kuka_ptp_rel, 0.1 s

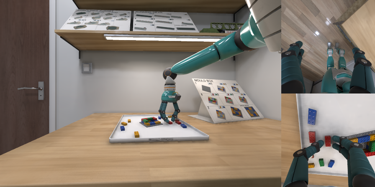R joints 97 116 -88 106 105 -71 -50, 392 -523 29, 0 1 -100, 50 86 1, 21, tips 0 -20 146, 12 19 147, -12 18 147. L joints 138 69 -84 103 -63 95 -26, 470 156 219, 0 0 -100, 0 -100 0, 126, tips 0 75 145, 12 -74 147, -12 -74 147. Torso joints 384. Base. Head -46 0. Camera 158 -65 161, 70 -72 0, -72 -70 0

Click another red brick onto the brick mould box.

R: PTP_REL {A1 -0.29, A2 -0.18, A3 -0.21, A4 -0.02, A5 -0.11, A6 0.50, A7 0.04}
